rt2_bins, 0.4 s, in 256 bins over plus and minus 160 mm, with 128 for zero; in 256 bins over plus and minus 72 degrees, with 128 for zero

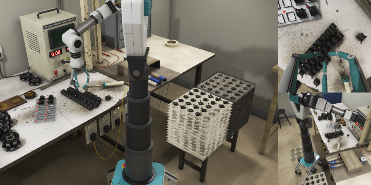R 396 -239 825, -1 0 -100, -36 -93 0, 32, tips 0 -22 199, 19 11 199, -19 11 199. Base. Camera -202 1388 1785, 12 -85 -51, -99 -14 0

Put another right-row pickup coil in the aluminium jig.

0 118 119 128 128 128 146 208 128 128 128 128 128 128 128 128 128 128 128 128
